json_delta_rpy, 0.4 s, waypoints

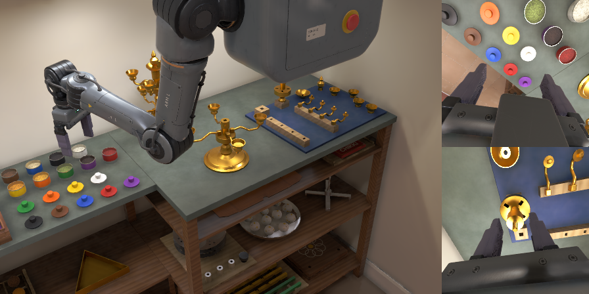R 479 -387 143, 0 0 -100, -100 -3 0, 46. L 459 400 170, 0 0 -100, 57 -82 0, 94. Base. Camera -722 682 898, 70 -45 -56, -56 -82 -3

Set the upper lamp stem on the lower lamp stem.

{"right": {"position": {"x": 0.2, "y": -0.4, "z": -24.3}, "rotation": {"roll": 0.0, "pitch": -0.2, "yaw": 0.1}}, "left": {"position": {"x": 0.2, "y": -0.1, "z": 0.0}}}
